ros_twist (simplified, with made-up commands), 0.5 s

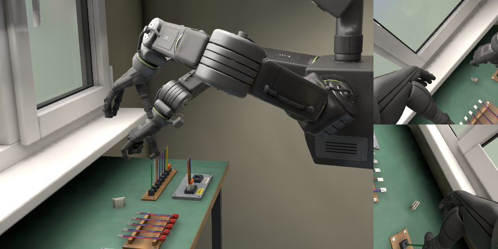R 581 93 121, 11 -9 -99, 79 61 3, 33, tips 13 8 93, 12 71 95, 5 37 63, -9 34 56, -18 33 50. L 509 254 293, 0 0 -100, -100 0 0, 81, tips 13 10 103, 18 -89 104, 3 -90 105, -11 -90 102, -24 -88 86. Base. Camera -51 1232 546, 38 -89 -24, -92 -39 -3

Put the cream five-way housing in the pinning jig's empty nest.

right_twist: {linear: {x: 0.039, y: 0.087, z: -0.103}, angular: {x: 0.01, y: 0.00, z: 0.00}}
right_gripper: {position: 0.032}
right_thumb: {thumb_x: 0.000, thumb_y: -0.002, thumb_z: -0.005}
right_index: {index_x: 0.001, index_y: 0.000, index_z: -0.005}
right_middle: {middle_x: 0.000, middle_y: 0.000, middle_z: -0.001}
right_ring: {ring_x: 0.000, ring_y: 0.000, ring_z: 0.000}
right_little: {little_x: 0.000, little_y: 0.000, little_z: 0.000}
left_twist: {linear: {x: 0.000, y: 0.000, z: 0.000}, angular: {x: 0.00, y: 0.00, z: 0.00}}
left_gripper: {position: 0.081}
left_thumb: {thumb_x: 0.000, thumb_y: 0.000, thumb_z: 0.000}
left_index: {index_x: 0.000, index_y: 0.000, index_z: 0.000}
left_middle: {middle_x: 0.000, middle_y: 0.000, middle_z: 0.000}
left_ring: {ring_x: 0.000, ring_y: 0.000, ring_z: 0.000}
left_little: {little_x: 0.000, little_y: 0.000, little_z: 0.000}
cmd_vel: {linear: {x: 0.000, y: 0.000}, angular: {z: 0.000}}
